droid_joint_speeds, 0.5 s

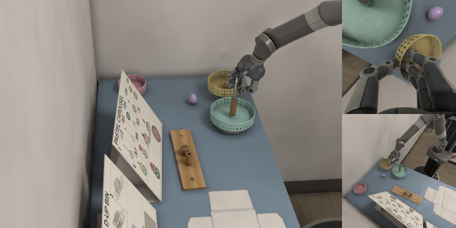R joints 22 24 1 108 -9 30 -6, 634 -225 83, 35 -14 -93, 86 -34 37, 0, tips 0 -13 175, 30 14 178, 0 8 177, -30 16 177. Torso joints 693. Base. Camera 351 1480 1245, 26 -75 -61, -94 -34 1

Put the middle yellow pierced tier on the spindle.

[0.06, -0.14, 0.07, -0.10, -0.03, 0.28, -0.22, 1.00, 0.000, 0.000, 0.000, 0.000, 0.000, 0.000, 0.000, 0.000, 0.000, 0.000, 0.000, 0.000, 0.000, 0.000, 0.000, 0.000]
